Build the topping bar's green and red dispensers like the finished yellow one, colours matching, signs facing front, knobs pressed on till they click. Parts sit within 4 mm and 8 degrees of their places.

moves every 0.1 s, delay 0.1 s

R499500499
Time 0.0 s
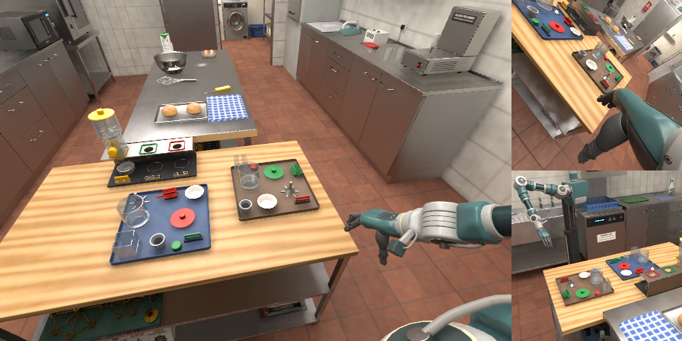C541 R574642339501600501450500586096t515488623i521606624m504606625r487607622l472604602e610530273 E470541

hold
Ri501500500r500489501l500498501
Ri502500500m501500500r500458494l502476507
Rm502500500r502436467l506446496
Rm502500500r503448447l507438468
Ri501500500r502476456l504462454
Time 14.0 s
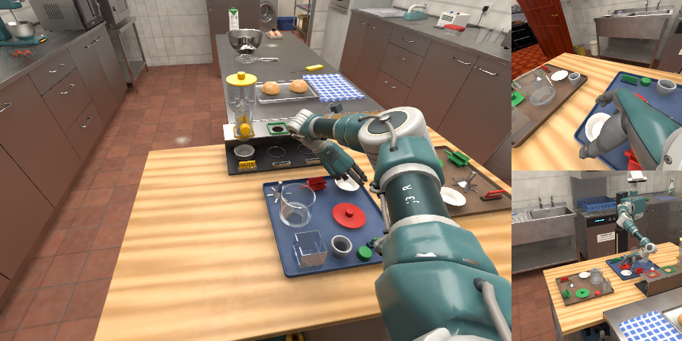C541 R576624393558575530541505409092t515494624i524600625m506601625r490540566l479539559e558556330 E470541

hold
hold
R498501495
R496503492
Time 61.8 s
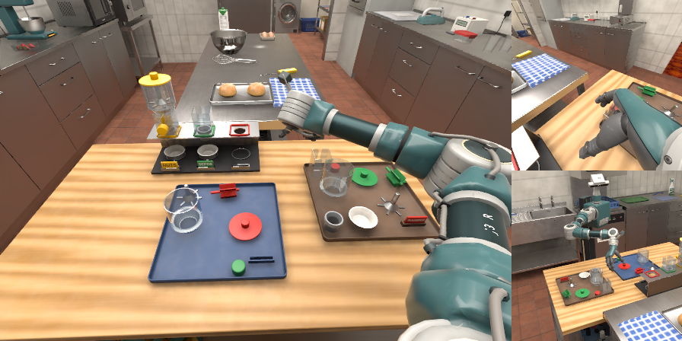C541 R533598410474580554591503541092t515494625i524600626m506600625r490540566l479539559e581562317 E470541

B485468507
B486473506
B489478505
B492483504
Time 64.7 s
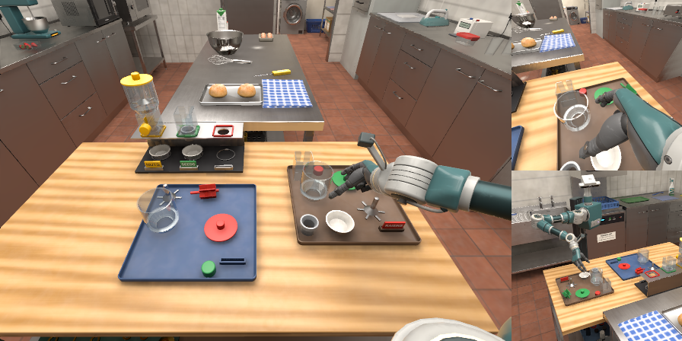C541 R558612363448580530557506582092t515494625i524600626m506600625r490540566l479539559e616548265 E470541

R504524476502497503500
R502520483501499501500e502514486
R501517488e502517488
R500511494e501513494
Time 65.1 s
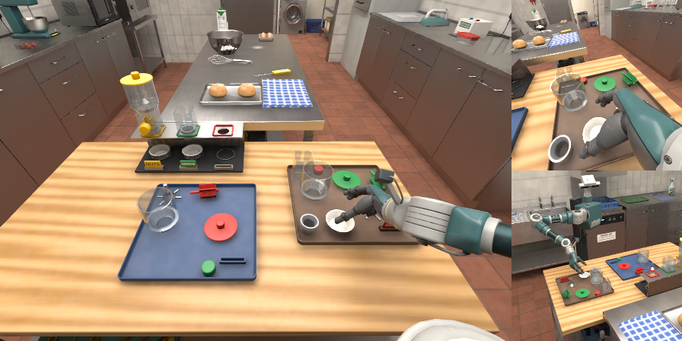C541 R560622353441575530551505586092t515494625i524600626m506600625r490540566l479539559e618551255 E470541

hold
hold
hold
hold
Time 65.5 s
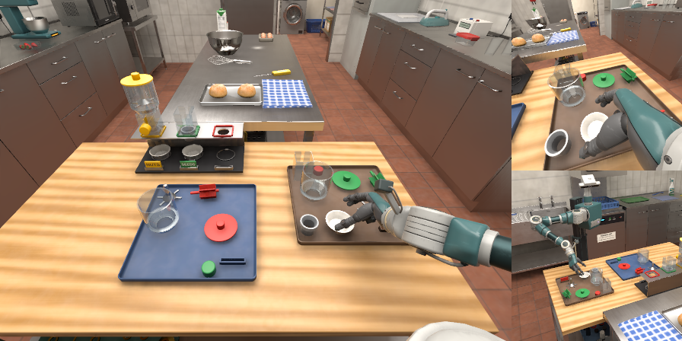C541 R560625351442575530551505586092t515494625i524600626m506600625r490540566l479539559e618555253 E470541

hold
hold
R499500501
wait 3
R500505501e501507501
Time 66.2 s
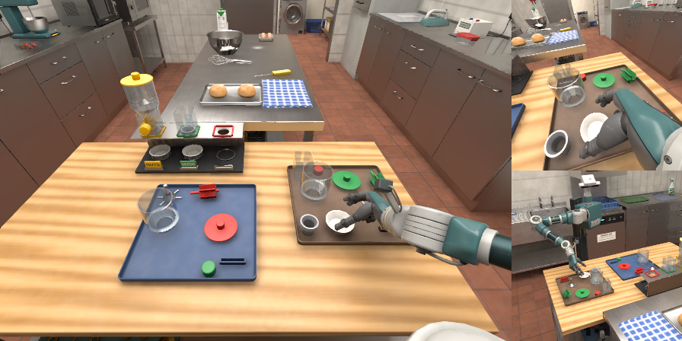C541 R560625352442575530551505586092t515494625i524600626m506600625r490540566l479539559e618555253 E470541

R501512502
R501518502e499518502
R500519501e499519501
R500517500e499518499
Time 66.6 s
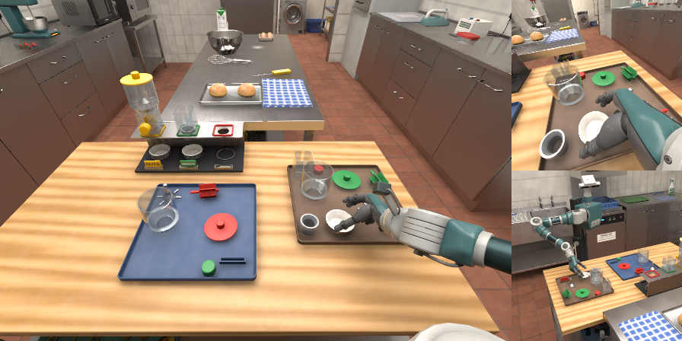C541 R560629352442575530551505586092t515494625i524600626m506600625r490540566l479539559e618559254 E470541

R500513499t500501500i500498500m500497501e499513499
R499508499t500503500i500496500m500495501e499509500
R499504499t500503500m500495500e500503500
Rt500503500i500497500m500496500e500501500
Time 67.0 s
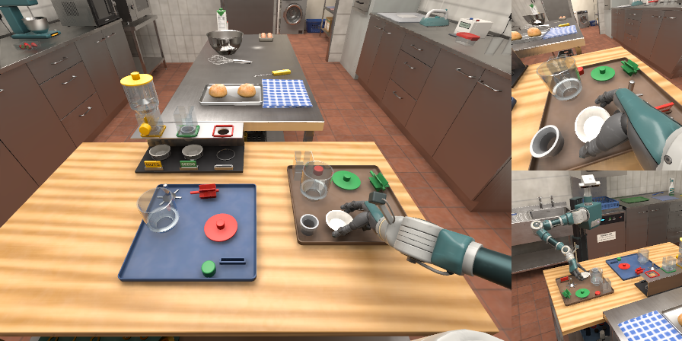C541 R560635353441575530551505586088t515495625i524598626m506598626r490540566l479539559e618565253 E470541

Rt500503500i500497500m500496500
Rt500503500i500497500m500495500
Rt500503500i500497500
R499500500t500503500i500497500m500496500
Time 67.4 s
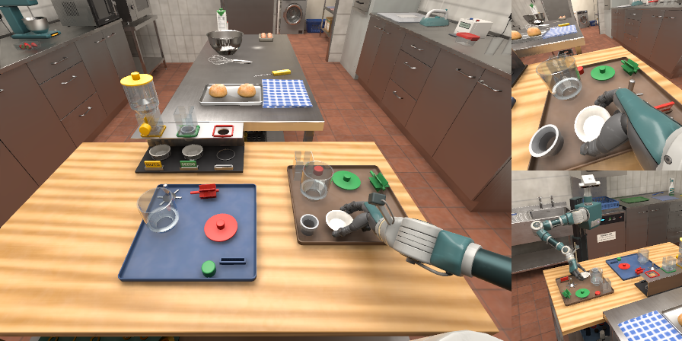C541 R561636353442575530551505586079t515499625i524594626m506592626r490540566l479539559e618566253 E470541

Ri500497500m500495500
Rt500503500i500497500m500495500
Ri500497500m500495500
R499500499t500498500i500497500m500495500
Rt500501500i500501500m500499500
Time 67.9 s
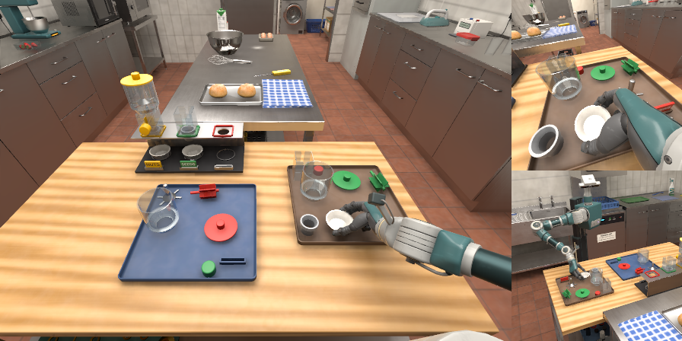C541 R560636353442575530551505586071t515502625i524590626m506586626r490540566l479539559e618566253 E470541

Rt500507500i500499500m500498499r500500499l500500499
Rt500513500i500497500m500497499r500500497l500500497
Rm500495499l501500497
Rt500511500i500494500m500493499r500500497
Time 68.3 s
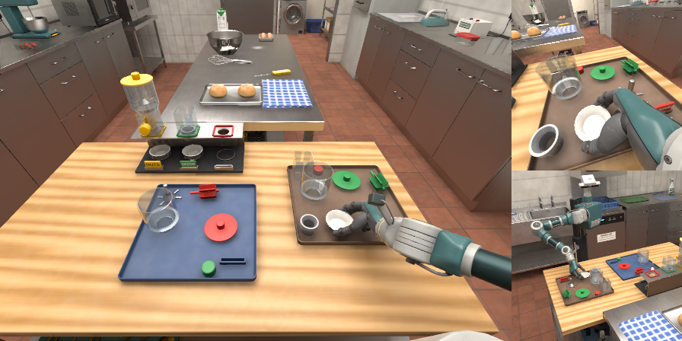C541 R560636352442575530551505586069t515504625i524589626m506585625r490540565l479539558e618566253 E470541

R499498500i500493500m500492499r500500497l501501498
R499490500l500500498
R498481500500499500500t501511500r500500497l500500498
R495471500i499495500r500500497l500500498
